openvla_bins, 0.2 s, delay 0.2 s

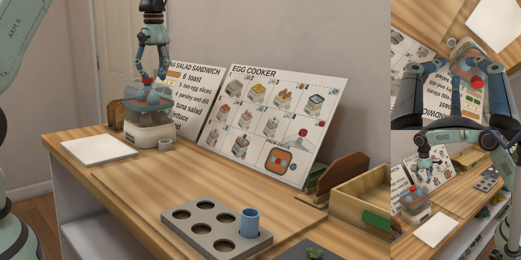R -121 -171 1059, 1 95 31, -69 -22 69, 44, tips 0 -30 147, 26 15 147, -26 15 146. Base. Camera 395, 0 -96 -30

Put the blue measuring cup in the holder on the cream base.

143 148 97 130 127 130 79 128 128 128 128 128 128 128 128 128 128 128 128
